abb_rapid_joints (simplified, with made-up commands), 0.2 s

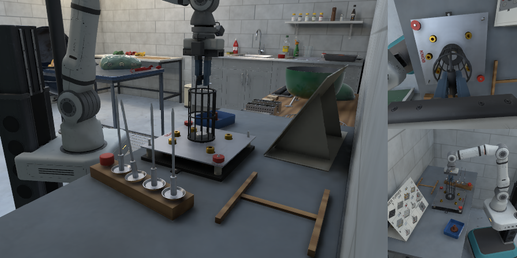R joints 13 7 98 0 75 101, 505 -100 223, 0 0 -100, 91 -41 0, 13. Torso joints 377. Base. Camera 565 -950 356, -9 94 -31, 99 10 1
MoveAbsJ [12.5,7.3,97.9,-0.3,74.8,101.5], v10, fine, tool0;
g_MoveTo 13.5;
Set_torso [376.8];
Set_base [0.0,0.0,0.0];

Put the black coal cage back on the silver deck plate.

MoveAbsJ [12.5,7.3,98.3,-0.3,74.3,101.5], v20, fine, tool0;
g_MoveTo 0.0;
